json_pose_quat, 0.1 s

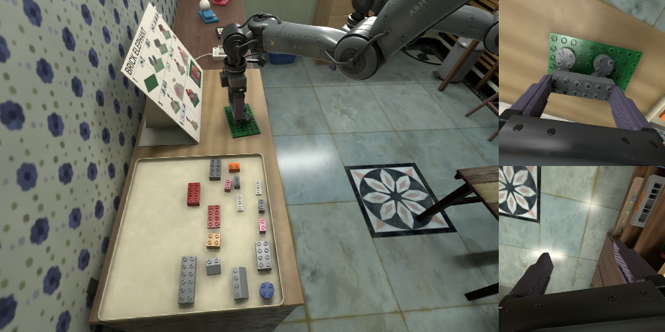R 463 7 127, 0 0 -100, 0 100 0, 94. L 490 426 67, 0 0 -100, -98 20 0, 89. Base. Camera -139 708 609, 54 -29 -79, -45 -89 3
{"right": {"position": [0.463, 0.007, 0.127], "rotation": [0.000, 0.000, -1.000, 0.000], "gripper": 0.094}, "left": {"position": [0.490, 0.426, 0.067], "rotation": [0.002, -0.633, 0.774, 0.002], "gripper": 0.089}, "base": [0.000, 0.000, 0.000]}

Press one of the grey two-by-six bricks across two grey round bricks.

{"left": {"position": [0.491, 0.427, 0.064], "rotation": [0.002, -0.632, 0.775, 0.002], "gripper": 0.079}}
